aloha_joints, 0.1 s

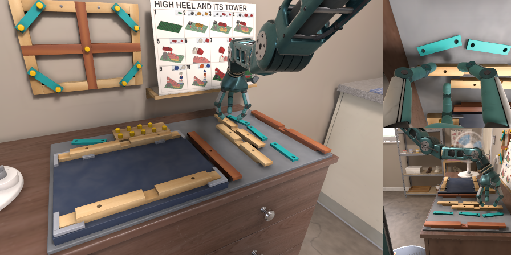R joints 46 42 46 -8 -49 -168, 479 -426 55, 0 1 -100, -57 82 1, 51, tips 0 -34 152, 29 17 152, -29 17 153. Torso joints 807. Base. Camera 102 296 386, 55 -71 -44, -78 -62 3
[0.800, 0.732, 0.802, -0.136, -0.853, -2.924, 0.35, 0.000, -0.034, 0.152, 0.029, 0.017, 0.152, -0.029, 0.017, 0.153, 0.807, 0.000, 0.000, 0.000]

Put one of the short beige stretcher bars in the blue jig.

[0.801, 0.733, 0.784, -0.139, -0.830, -2.920, 0.35, 0.000, -0.035, 0.153, 0.030, 0.018, 0.152, -0.029, 0.018, 0.152, 0.807, 0.000, 0.000, 0.000]
